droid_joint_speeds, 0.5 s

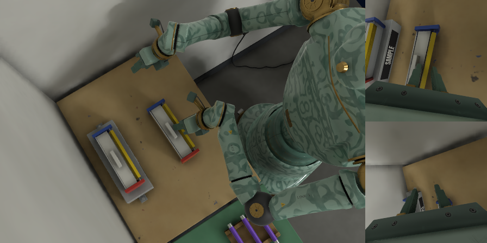R joints 43 20 -17 105 64 -126 136, 587 -250 1025, 58 -1 -82, -78 -32 -54, 42. L joints 69 8 -89 95 55 -94 45, 501 -62 909, 59 -16 -79, -79 -32 -52, 25. Torso joints 356. Base. Camera 543 221 2206, -4 -22 -97, -98 21 -1

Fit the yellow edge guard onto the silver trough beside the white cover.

[0.00, 0.00, 0.00, 0.00, 0.00, 0.00, 0.00, 0.54, 0.03, 0.00, 0.04, 0.12, 0.11, -0.18, 0.09, 0.77, 0.000, 0.000, 0.000, 0.000]
